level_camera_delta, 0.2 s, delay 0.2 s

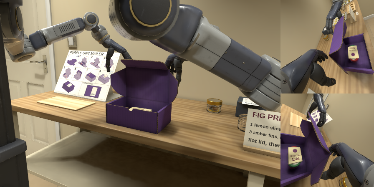R 129 142 853, -11 97 23, -37 -25 89, 75, tips 15 2 125, 21 92 126, 4 92 125, -13 92 122, -28 94 108. L -96 121 967, 4 100 -2, -99 4 -12, 75, tips 15 -2 125, 21 -91 126, 4 -92 125, -12 -92 122, -28 -93 107. Base. Camera 329, 0 23 97, 100 -2 0

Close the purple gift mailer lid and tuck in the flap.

R500500500500500500501t500500500i501500500m500500500r500500500l500500500 L520523489498477481499t500500500i500500500m500500500r500499500l500500500 B500500500
